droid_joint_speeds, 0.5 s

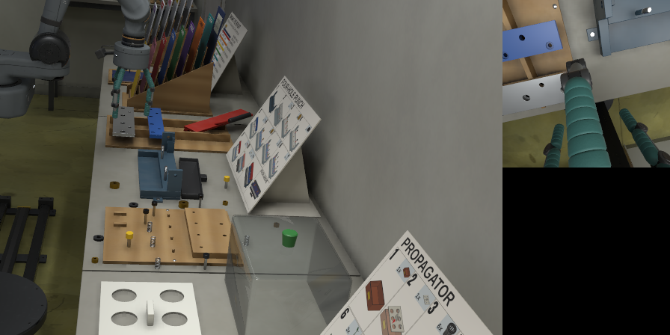R joints 6 -7 3 137 -13 50 -43, 431 -10 113, -5 0 -100, 52 -86 -3, 107. Torso joints 711. Base. Camera 391 -2052 742, 19 92 -35, 98 -16 12

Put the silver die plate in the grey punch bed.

[-0.57, -0.05, 0.10, 0.10, 0.07, -0.32, 0.77, 0.16, 0.000, 0.000, 0.000, 0.000]
